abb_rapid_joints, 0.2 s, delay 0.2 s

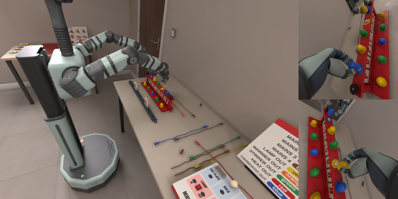R joints 118 -1 16 61 -7 -27 -31, 669 -47 173, 0 0 -100, 76 65 0, 18, tips 13 23 104, 21 53 105, 6 54 105, -9 36 47. L joints 113 26 39 62 18 -30 -68, 670 200 165, 0 0 -100, -77 64 0, 17, tips 13 -23 104, 20 -53 105, 5 -53 105, -8 -37 47. Torso joints 689. Base. Camera 152 -857 714, 36 72 -60, 91 -40 7
T_ROB_R: MoveAbsJ [118.1,-0.9,16.5,60.9,-7.1,-26.7,-30.7], vmax, fine, tool0;
T_ROB_R: g_MoveTo 18.2;
T_ROB_R: Set_thumb [13.0,22.6,104.2];
T_ROB_R: Set_index [20.7,53.1,105.0];
T_ROB_R: Set_middle [5.8,53.6,105.2];
T_ROB_R: Set_ring [-9.0,35.6,46.9];
T_ROB_L: MoveAbsJ [113.5,25.5,38.7,62.3,17.7,-30.4,-68.0], vmax, fine, tool0;
T_ROB_L: g_MoveTo 17.5;
T_ROB_L: Set_thumb [12.6,-23.0,104.3];
T_ROB_L: Set_index [20.2,-53.4,104.9];
T_ROB_L: Set_middle [4.9,-52.8,105.2];
T_ROB_L: Set_ring [-8.4,-36.6,46.6];
Set_torso [689.4];
Set_base [0.0,0.0,0.0];

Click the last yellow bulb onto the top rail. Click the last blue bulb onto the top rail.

T_ROB_R: MoveAbsJ [113.7,-3.6,17.0,55.2,-6.2,-27.1,-29.9], vmax, fine, tool0;
T_ROB_R: g_MoveTo 3.2;
T_ROB_R: Set_thumb [14.2,38.7,99.8];
T_ROB_R: Set_index [19.0,44.3,102.3];
T_ROB_R: Set_middle [5.3,45.3,101.9];
T_ROB_R: Set_ring [-9.1,35.6,46.8];
T_ROB_L: MoveAbsJ [111.2,25.0,38.3,58.9,16.4,-31.7,-68.7], vmax, fine, tool0;
T_ROB_L: g_MoveTo 2.5;
T_ROB_L: Set_thumb [13.6,-38.7,99.4];
T_ROB_L: Set_index [19.0,-46.4,102.8];
T_ROB_L: Set_middle [4.7,-43.9,101.4];
T_ROB_L: Set_ring [-8.4,-36.6,46.5];
